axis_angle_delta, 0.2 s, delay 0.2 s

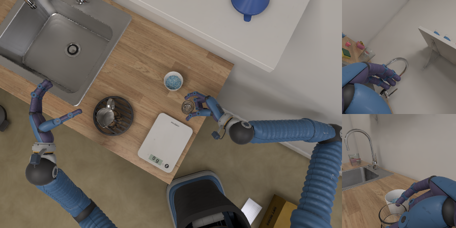R 662 -37 96, 27 75 -60, 96 -20 18, 45, tips 15 -1 143, 15 84 142, 6 35 73, -9 32 65. L 770 358 330, 56 -83 3, -83 -56 -2, 116, tips 15 27 139, 23 -111 142, 6 -111 142, -11 -111 137. Camera 531 71 1039, 13 -3 -99, -28 -96 0

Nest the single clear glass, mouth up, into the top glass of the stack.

right position: 0.1 -1.8 2.2; gripper: 5.9; thumb: 0.0 -1.0 -0.1; index: 0.0 0.9 0.0; middle: 0.0 -0.1 0.7; ring: 0.0 -0.1 0.5
left position: 0.0 0.0 0.0; rotation: 0.23 -0.95 -0.22 0.1
